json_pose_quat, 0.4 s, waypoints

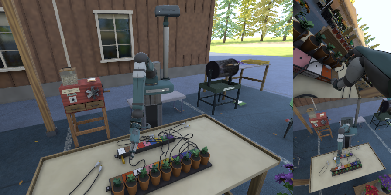R 689 -207 136, 31 -29 -91, 94 -8 35, 46, tips 15 5 121, 15 89 123, 7 43 74. Base. Camera 1317 -181 712, -93 10 -37, 13 99 -5
{"arm": {"position": [0.689, -0.207, 0.136], "rotation": [0.215, 0.733, 0.645, 0.023], "gripper": 0.046, "thumb": [0.015, 0.005, 0.121], "index": [0.015, 0.089, 0.123], "middle": [0.007, 0.043, 0.074]}, "base": [0.000, 0.000, 0.000]}

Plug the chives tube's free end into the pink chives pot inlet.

{"arm": {"position": [0.732, -0.221, 0.034], "rotation": [0.227, 0.719, 0.657, 0.008], "index": [0.015, 0.088, 0.123]}}
